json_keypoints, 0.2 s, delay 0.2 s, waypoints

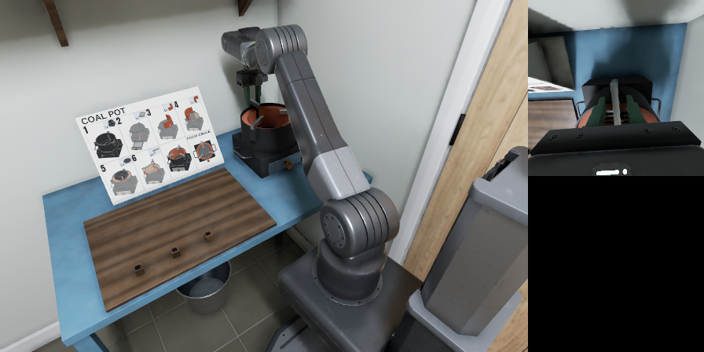R 740 -226 958, 1 2 -100, -5 -100 -2, 35. Base. Camera -175 407 1473, 63 -46 -62, -61 -79 -3
{"arm": {"points": [739.4, -228.5, 1077.8, 741.4, -198.9, 958.3, 738.9, -253.8, 957.3]}, "base": [0.0, 0.0, 0.000]}

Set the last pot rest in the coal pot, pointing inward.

{"arm": {"points": [739.3, -228.5, 1077.8, 740.6, -216.4, 958.0, 739.7, -236.4, 957.6]}, "base": [0.2, 0.0, 0.000]}
